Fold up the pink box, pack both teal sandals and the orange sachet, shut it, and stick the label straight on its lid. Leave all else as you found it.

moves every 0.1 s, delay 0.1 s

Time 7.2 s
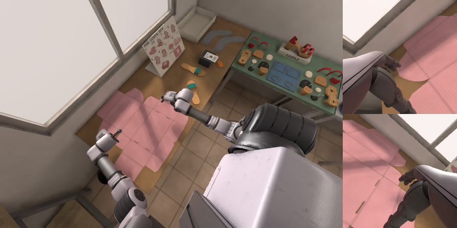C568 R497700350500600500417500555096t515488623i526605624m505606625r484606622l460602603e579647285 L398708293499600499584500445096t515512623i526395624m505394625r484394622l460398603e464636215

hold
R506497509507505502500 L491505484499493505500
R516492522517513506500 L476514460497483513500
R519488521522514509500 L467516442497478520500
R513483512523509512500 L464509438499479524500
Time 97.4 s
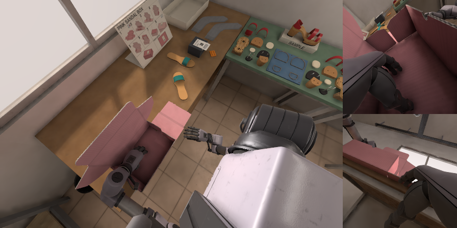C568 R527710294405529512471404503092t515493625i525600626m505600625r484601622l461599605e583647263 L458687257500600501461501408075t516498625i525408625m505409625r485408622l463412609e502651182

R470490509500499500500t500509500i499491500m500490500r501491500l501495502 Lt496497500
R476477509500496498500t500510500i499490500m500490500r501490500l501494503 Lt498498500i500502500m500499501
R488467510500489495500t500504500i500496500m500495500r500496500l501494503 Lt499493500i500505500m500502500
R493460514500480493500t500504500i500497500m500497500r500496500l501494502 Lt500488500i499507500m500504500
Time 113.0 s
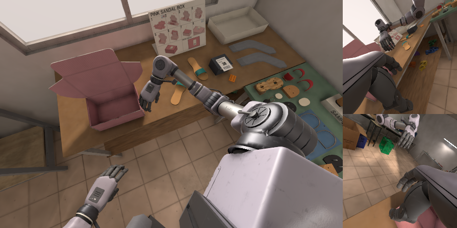C568 R475653326491599486446483418052t515513624i524580625m505580625r486581622l465581610e555635321 L446648235508597523468524408075t515498624i525408625m505408625r485408622l463411609e473641144

B480478525
B486485518
B492492510
hold
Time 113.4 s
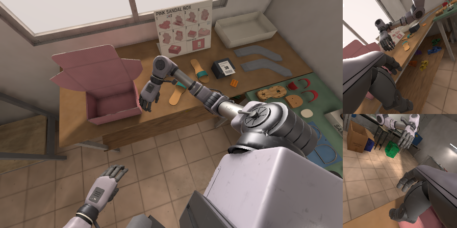C568 R475653326491599486446483418052t515513624i524580625m505580625r486581622l465581610e554635320 L446648235508597522468524408075t515498624i525408625m505408625r485408622l463411609e471641144

hold
hold
hold
hold
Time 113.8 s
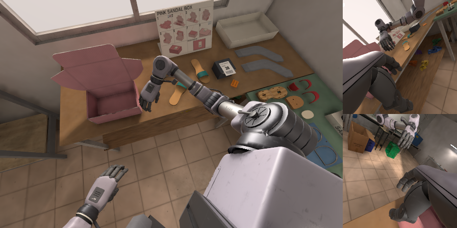C568 R475653326490599486446483418052t515513624i524580625m505580625r486581622l465581610e554635320 L446648235508597522468524408075t515498624i525408625m505408625r485408622l463411609e470641144

R490486495499497520500t500497500i500502500m500502500r500502500l500502500 L503479513519501501500t500497500i500503500m500503500r500503500l500502500
R481471492498494539500t500494500i501506500m500506500r499506500l499506500 L505458524537502502500t500494500i499506500m500506500r501506500l501505500
R482461493499496546500t500491500i501509500m500509500r499509500l498507499 L499448521542497503500t500491500i499509500m500509500r501509500l502507500
R484457499499501545500t500490500i501510500m500510500r499510500l498507498 L488448515541490502500t500489500i499510500m500510500r501510500l501507499
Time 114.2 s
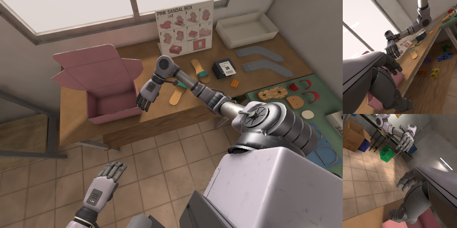C568 R469645324458589483460464416060t515509624i524584625m505585625r486585622l464586610e562635319 L447636242507585553466552422066t515494624i524413625m505412625r486413622l464417611e475641140

R487453506499506543500m500507500l499506498 L474451506537483501500t500489500i499510500m500511500r501510500
R492453513500510540500 L464458497532478499500t500494500m500507500r500505500
R497455520500514536500 L455470487526473497500t501496500i500503500m500501500r500505500l501503500
R501458528499518532500 L448483479520469494500t500501500i500501500m500501500r500501500l500501500
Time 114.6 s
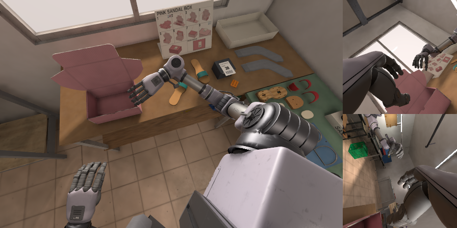C568 R462623327413548490480445419077t515501624i525593625m505593625r485593622l462593608e573635317 L434615244487548587482585450044t515483624i523424626m505424625r487423622l466423610e483640135

R505466534498522526500 L445501471512467491500t500498500i500503500m500504500r500504500l501503500
R508473540498525521500 L443517465506466488500i500502500m500501500
R512484545497526515500 L448536460498466484500t501490499i500505499m500502499r500502500
R514494546497526509500 L456549458492468482500t500498500i500501500m500501500
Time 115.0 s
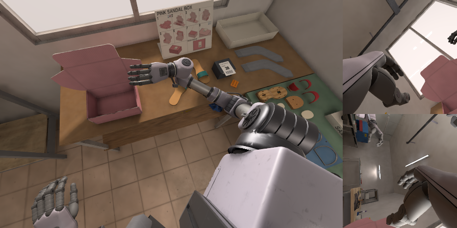C568 R464608344403516519476436428077t515501624i525593625m505593625r485593622l462593608e583633315 L410617231454540579516592463040t515481624i523426625m505426625r487427622l466426610e492639131

R513504539497523503500 L467545463490473484500t500497500i500503500m500503500
R511511531497519499500 L482528478492483490500t500502500i500499500m500501500
R509513526497516498500 L495510493
R507511519498512498500
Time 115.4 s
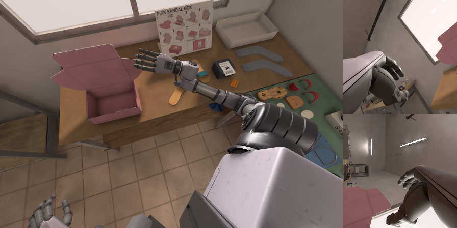C568 R470611360412514546458431441077t515501624i525593625m505593625r485593622l462593608e590631313 L398633218442558558544582463035t515478624i523428625m505428625r487427622l466427610e497638131

R504505508
R501501502500502499500
hold
hold
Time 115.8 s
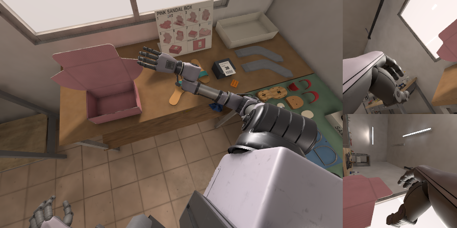C568 R471613364417517553452432445077t515501624i525593625m505593625r485593622l462593608e591631313 L398633218442558557544581463036t515479624i523427625m505428625r487427622l466427610e497639131

hold
R508519513498508494500
R515536526495517487500
R516541526494517483500
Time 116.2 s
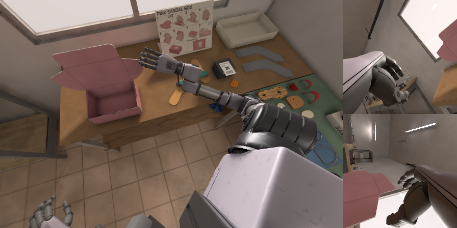C568 R475621370425526562440435454077t515501624i525593625m505593625r485593622l462593608e594630312 L398633218441558557544581463036t515479624i523427625m505427625r487427622l466427610e497639131

R513537523494515482500
R513535529494516481500
R519539542495516478500
R526546551495514475500
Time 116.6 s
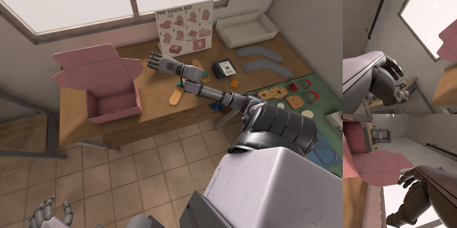C569 R483638384452550573415453476077t515501624i525593625m505593625r485593622l462593608e595628314 L398633218441558557544581462036t515479624i523427625m505427625r487427622l466427610e497639131

R530547550494511473500
R533547541493507471500
R534545529491502471500
R534541520489498472500
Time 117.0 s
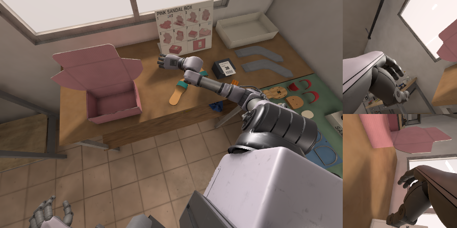C568 R498659402484570570401490488077t515501624i525593625m505593625r485593622l462593608e592624321 L398633218441558557544581463036t515479624i523427625m505427625r487427622l466427610e497639131

R533536510487494474500
R532530502485489477500
R528522493483485481500
R526515487482481484500
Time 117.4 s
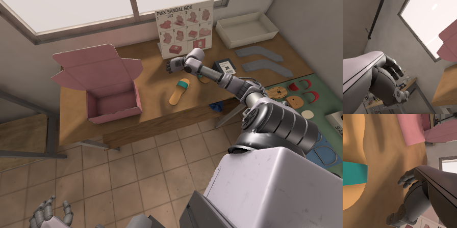C568 R512673402502585553406520471077t515501624i525593625m505593625r485593622l462593608e589619328 L398633218441558557544581463036t515479624i523427625m505427625r487427622l466427610e497639131

R521506482482478489500
R518499478481475494500
R515491476480473499500
R512483475481471504500
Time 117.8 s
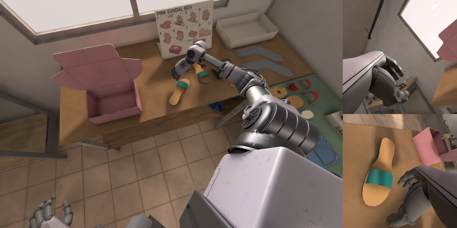C568 R520674392496596528426516435077t515501624i525593625m505593625r485593622l462593608e587613334 L398633218441558557544581463036t515479624i523427625m505427625r487427622l466427610e497639131

R509474473482469510500
R507473477484473512500
R503483487491485507500
R500495496497496502500
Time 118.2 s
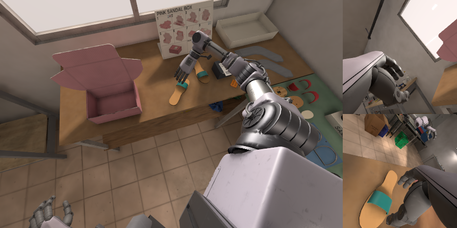C568 R522664383477597503454492412077t515501624i525593625m505593625r485593622l462593608e585607339 L398633218441558557544581463036t515479624i523427625m505427625r487427622l466427610e497639131

hold
hold
hold
L496500499500499499500
L488502497498496498500
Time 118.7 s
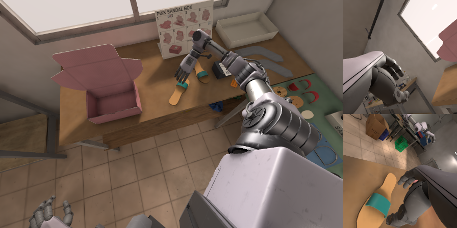C568 R522664382477597502454491411077t515501624i525593625m505593625r485593622l462593608e585608339 L398633218441558557545581463036t515479624i523427625m505427625r487427622l466427610e497639131

L479504495496494497500
L472507494494492495500
L468509493492492492500
L468513495490493490500
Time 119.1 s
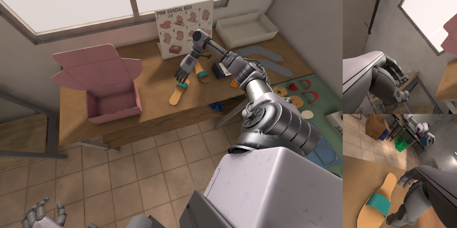C568 R522664382477597502454491412077t515501624i525593625m505593625r485593622l462593608e585608339 L388635216440565547553576462036t515479624i523427625m505427625r487427622l466427610e489641134

L470516499487496488500
R500500501 L477517505484501485500
L486515510483508484500
L496512514483514485500
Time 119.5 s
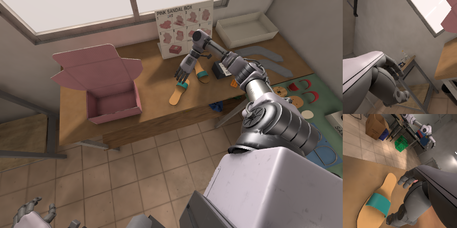C568 R522664382477597503454491412077t515501624i525593625m505593625r485593622l462593608e585608339 L377643215455584531567555450036t515479624i523427625m505427625r487427622l466427610e474642142

L504507517483519486500
L511502518484523488500
L515496516486526491500
L516493512489525493500
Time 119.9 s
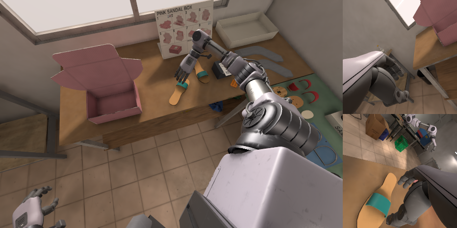C568 R522664382477597503454491412077t515501624i525593625m505593625r485593622l462593608e585608339 L379646221476595520558530425036t515479624i523427625m505427625r487427622l466427610e463641149

L515492509492522495500
L512493506494518497500
L508495503496512498500
L504497501
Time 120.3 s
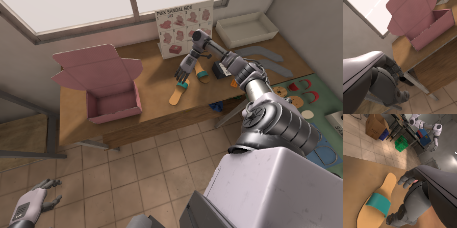C568 R522664382477597502454491412077t515501624i525593625m505593625r485593622l462593608e585608339 L387643226489599512529515405036t515479624i523427625m505427625r487427622l466427610e453637154

L501499500500501499500
hold
L500500500500500500500
Rt500502500i500499500l501498501
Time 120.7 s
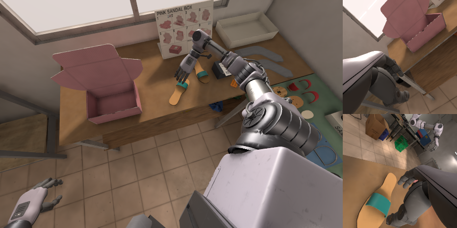C568 R522664382477597502454491412077t515501624i525593625m505593625r485593622l462593608e585608339 L387642226490599512527514405036t515479624i523427625m505427625r487427622l466427610e453637154

R499509499t500506500i500496500m500496500r500496500l502491502
R497522498500499499500t500507500i499495500m500495500r500495500l502491502
R496530498t500507500i499494500m500495500r500495500l500498500
R496532498499499500500t500506500i499494500m500495500r500495500l500499500 L499500500
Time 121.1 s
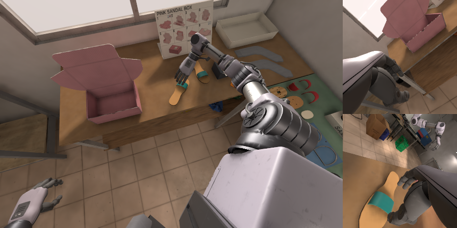C568 R521672382478597502455491411065t515508624i524587625m505588625r485589622l464585610e580613337 L387642226490599512527514405036t515479624i523427625m505427625r487427622l466427610e453637154

R498531500t500505500i499495500m500495500r500495500l501496500
R499529500t500505500i499495500m500495500r500495500
R500521500t500504500i500495500m500495500r500495500l501496500
R500510499t500504500i500495500m500495500r500495500l501496500
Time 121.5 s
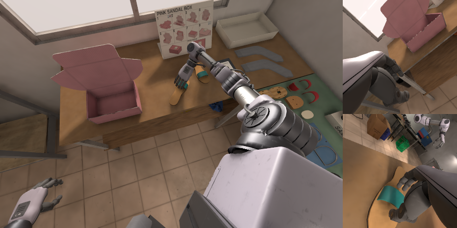C568 R521684382477597501455490411053t515514624i524580625m505582625r486582622l465580610e572619335 L387642226490599512527514405036t515479624i523427625m505427625r487427622l466427610e453637154

R501501500501500499500t500504500i500495500m500495500r500495500l501496500
Ri500495500m500495500r500495500l501496500
Rt500503500i500495500m500495500r500495500l501496500
Rt500503500i500495500m500495500r500495500l501496500
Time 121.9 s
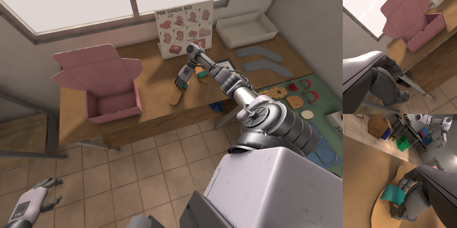C568 R521684381478598501455491411042t515518624i523574625m505576625r487576622l466575610e572619335 L387643226490599512527514405036t515479624i523427625m505427625r487427622l466427610e453637154

Rt500503500i500495500m500495500r500495500l501496500
Rt500503500i500495500m500495500r500495500l501496500
Rt500503500i500495500m500495500r500495500l501496500
Rt500504500i500495500m500495500r500499500l501495500
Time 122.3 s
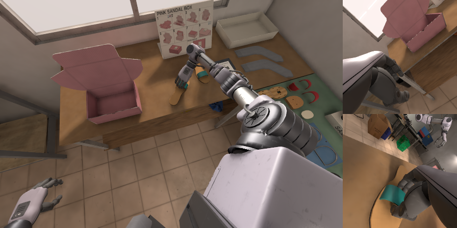C568 R521684381478598502455491411033t515521624i522568625m505569625r487570622l467570610e573619335 L387642226490599512527514405036t515479624i523427625m505427625r487427622l466427610e453637154

Rt500499500i500495500m500495500r500501500l501495500
Ri500495500m500499500l501494500
Rt500506499i500498499m500499499r500499500
Rt501516497i500496498m500498499r500498499
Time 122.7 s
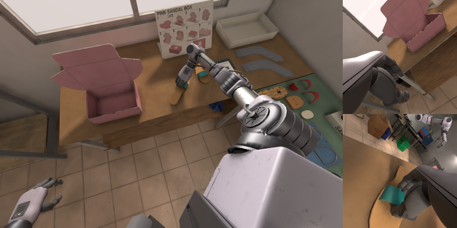C568 R521684381478598502455491411030t515520624i522564625m505567625r487571622l469563610e573619335 L387642226490599512527514405036t515479624i523427625m505427625r487427622l466427610e453637154

Rt502523494i499492497m500495498r500497499
R499488500t502520495i499490497m500494498r500497499
R499468501t501517496i499489497m500494498l500499500
R501453501i499488497m500494498r500496499
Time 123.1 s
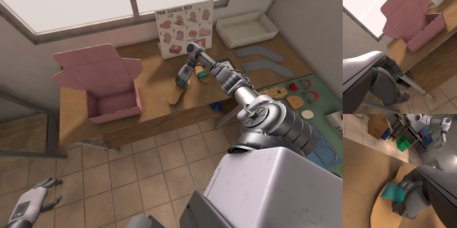C569 R520678382478598502455492411022t516528623i522564625m505565625r487570621l469562610e576617336 L387642226490599512527514405036t515479624i523427625m505427625r487427622l466427610e453637154

R501448501
R492451494500504498500
R478456484502510494500i499489497
R465468472502516492500
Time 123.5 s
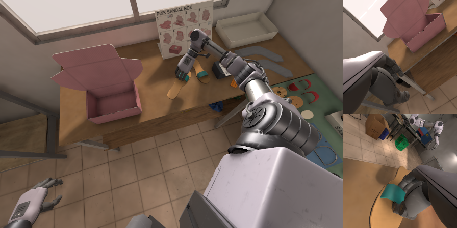C568 R517658379483598505449496414022t515527623i522564625m505565625r487570621l469561610e587606339 L387643226490599512527514405036t515479624i523427625m505427625r487427622l466427610e453637154

R456479464503520492500
R452488461503522496500
R451492459502524502500
R454496460500524507500
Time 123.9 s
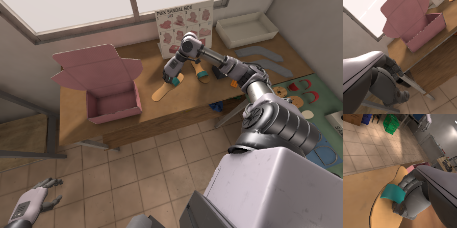C568 R498651363493599513425503434022t515527623i522564625m505565625r487570621l469561610e587612335 L387642226490599512527514405036t515479624i523427625m505427625r487427622l466427610e453637154

R455499459498524511500
R453500466498521512500
R448500478499516510500
R445501492499510505500
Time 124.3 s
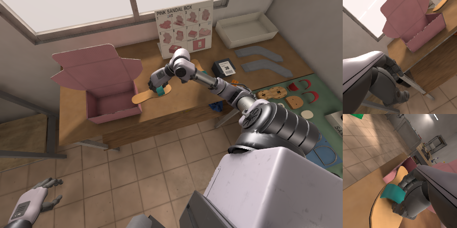C569 R477651349483597515409490460022t515527623i522564625m505565625r487570621l469561610e573633319 L387643226490599511527514405036t515479624i523427625m505427625r487427622l466427610e453637154

R444501500500506502500
R444501504501504500500
R446501505501503499500
R444501505501502499500
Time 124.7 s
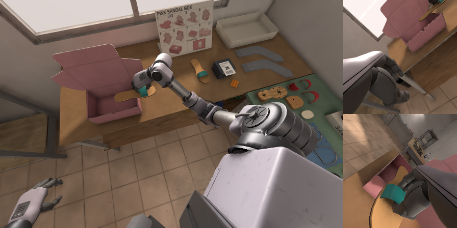C568 R453652350483597516406489467022t515527623i522564625m505565625r487570621l469561610e539641306 L387643226490599511527514405036t515479624i523427625m505427625r487427622l466427610e453637154

R445501506501502499500
R445501506502503499500
R446501506502503500500
R446503505501502500500
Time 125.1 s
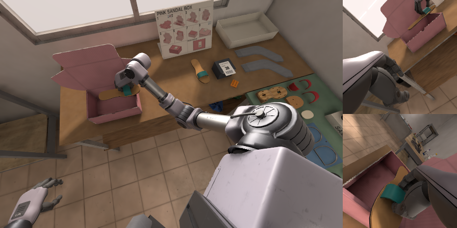C568 R430652352485597518405491471022t515527623i522564625m505565625r487570621l469561610e514633302 L387643226490599512527514405036t515479624i523427625m505427625r487427622l466427610e453637154

R450505505501502500500
R469514504502502500500 L500500500
R492526502
R508539500
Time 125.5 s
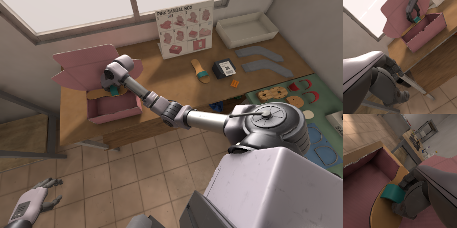C568 R416658353486597519404492473022t515527623i522564625m505565625r487570621l469561610e504626301 L387642226490599512527514405036t515479624i523427625m505427625r487427622l466427610e453637154

R511546500
R508545500
R504537500
R503530501
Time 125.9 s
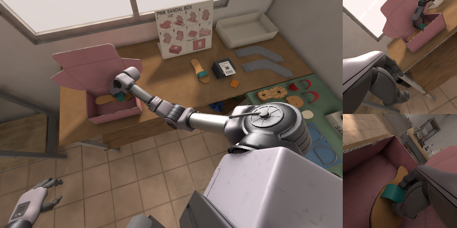C568 R419676353486597519404491473022t515527623i522564625m505565625r487570621l469561610e508629300 L387643226490599512527514405036t515479624i523427625m505427625r487427622l466427610e453637154

R502525501
R501516500
R500506500
hold
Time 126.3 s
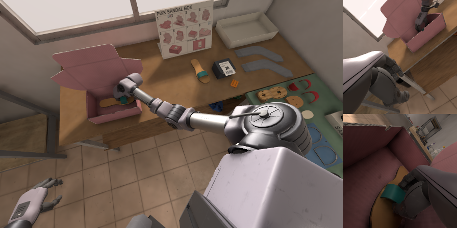C568 R420684353486597519404491473022t515527623i522564625m505565625r487570621l469561610e508629300 L387643226490599512527514405036t515479624i523427625m505427625r487427622l466427610e453637154

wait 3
R500500500t500511498i499492498m500497499r500497500
Rt500503500i500498500m500499500r500499500
Rt500499500i500501500m500501500r500501500
Rl500501500
Rm500501500r500501500l500502500
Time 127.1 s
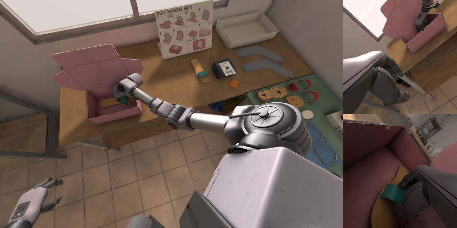C568 R420684353486597519404491473027t515525623i522566625m505566625r487571621l469562610e508629300 L387643226490599512527514405036t515479624i523427625m505427625r487427622l466427610e453637154

Rt500500499i500501500r500501500
Rt500498500i500503500m500503500r500503500l499504500
Rt500492501i501510500m500510500r499507500l498508500
Rt500486501i501513500m500514500r499510500l498510500
Rt500484501i501513500m500513500r499511500l497512500
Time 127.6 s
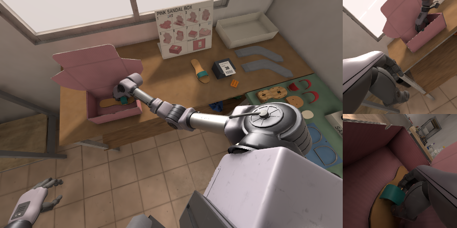C568 R420684353486597519404491473044t515517624i523576626m505576625r486579622l467571610e508629300 L387643226490599512527514405036t515479624i523427625m505427625r487427622l466427610e453637154

Rt500487500i501511500m500511500r499511500l497515500
Rt500490500i501510500m500510500r499511500l497513500
Rt500491500i501510500m500510500r499510500l498510499
Rt500495500l499505499
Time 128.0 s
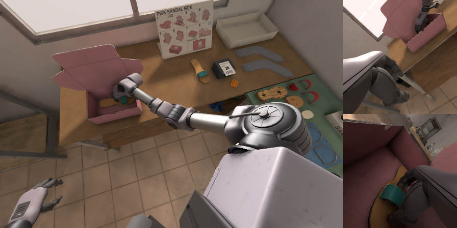C568 R420683353486597519404491473071t515503624i524588626m505589625r485591622l464587610e508629300 L387643226490599512527514405036t515479624i523427625m505427625r487427622l466427610e453637154

Rm500503500r500502500l499505498
Rt500501500r500499500
Rr500498500
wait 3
R500497500
R500487500
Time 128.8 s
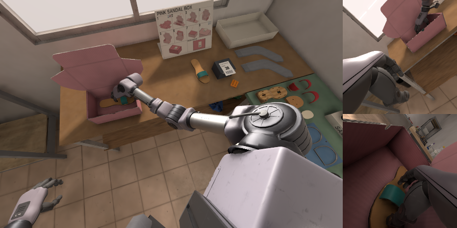C568 R420683353486597519404491473078t515500624i525593626m505593625r485594622l463590609e508630300 L387643226490599512527514405036t515479624i523427625m505427625r487427622l466427610e453637154

R500475500
R499463500
R499456500
R500451500
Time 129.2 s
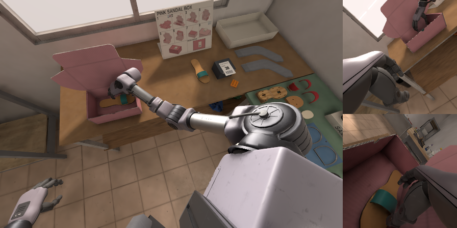C568 R419668353486597520404491473078t515500624i525593626m505593625r485594622l463590609e508630300 L387643226490599512527514405036t515479624i523427625m505427625r487427622l466427610e453637154

R506453499499502500500
R529467494496508499500
R554483489494515498500
R567492489493518497500
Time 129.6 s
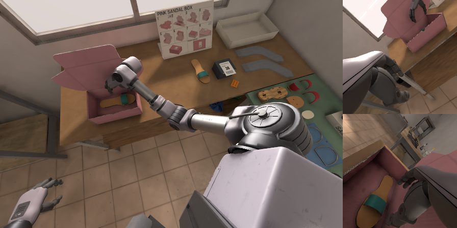C568 R431653351489598517402491485078t515500624i525593626m505593625r485594622l463590609e515635297 L387642226490599512527514405036t515479624i523427625m505427625r487427622l466427610e453637154

R567492493493519497500
R566493501494520498500
R568495508494521498500
R567498515494520498500
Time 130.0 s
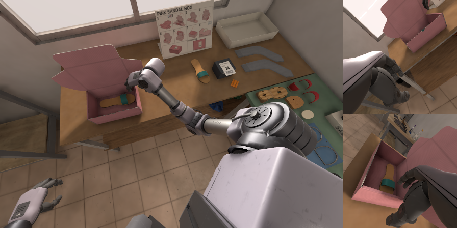C568 R460650350495599511401494515078t515500624i525593626m505593625r485594622l463590609e539644298 L387642226490599512527514405036t515479624i523427625m505427625r487427622l466427610e453637154

R566499523495520499500
R561501529497519500500
R559503535497519500500
R555505540497517501500
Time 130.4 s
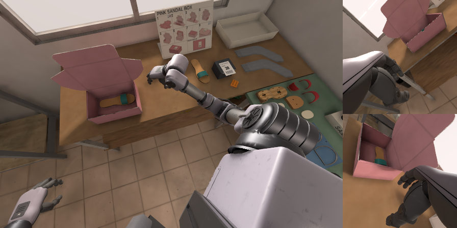C568 R487651362498600506410496543078t515500624i525593626m505593625r485594622l463590609e577635315 L387642226490599512527514405036t515479624i523427625m505427625r487427622l466427610e453637154

R551505545499516501500
R548507549500516501500
R544508551500515502500
R540509555500514502500
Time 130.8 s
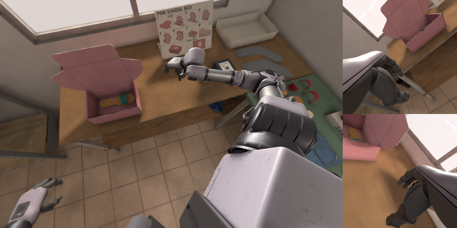C568 R506653379498600505421495561078t515500624i525593626m505593625r485594622l463590609e601608329 L387643226490599512527514405036t515479624i523427625m505427625r487427622l466427610e453637154

R536508556501512503500
R532508555502511503500e499490504 Le500500500
R531510554502511502500
R529512557502510502500
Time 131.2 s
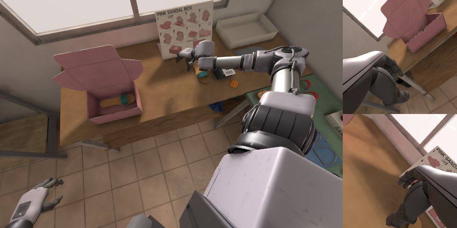C568 R523658407495600507435492575078t515500624i525593626m505593625r485594622l463590609e605590337 L387643226490599512527514405036t515479624i523427625m505427625r487427622l466427610e453637154

R527512558503509502500
R526514559503509502500
R524514558503509502500
R514510537502505502500
